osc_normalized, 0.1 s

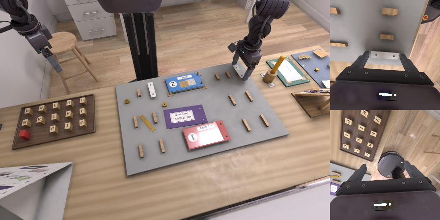R 350 -284 184, 0 0 -100, -76 -65 1, 110. L 291 464 39, 0 0 -100, -98 -21 0, 92. Base. Camera 871 122 629, -54 0 -84, 3 100 -2

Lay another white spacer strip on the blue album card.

[0.000, 0.000, 0.000, 0.000, 0.000, 0.000, -1.00, 0.000, 0.000, 0.000, 0.000, 0.000, 0.000, -0.41, 0.000, 0.000, 0.000]
